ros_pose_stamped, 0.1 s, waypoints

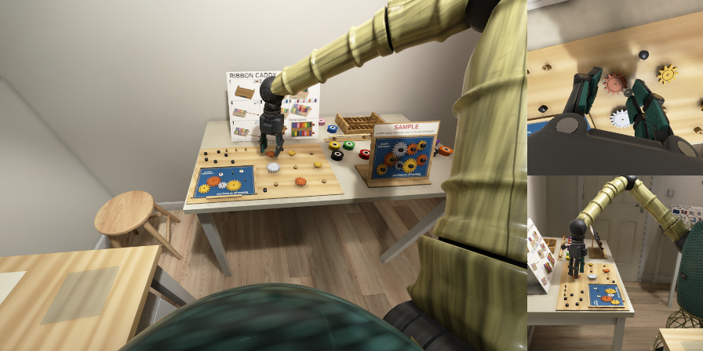R 735 -162 848, -1 -1 -100, -56 -83 1, 53. Camera 130 -16 1300, 70 -13 -70, -19 -98 0
pose: {position: {x: 0.7354, y: -0.1619, z: 0.8482}, orientation: {x: 0.956, y: -0.293, z: -0.003, w: 0.003}}
gripper: {position: 0.0527}

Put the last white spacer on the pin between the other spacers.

pose: {position: {x: 0.7354, y: -0.1616, z: 0.8353}, orientation: {x: 0.954, y: -0.299, z: -0.003, w: -0.001}}
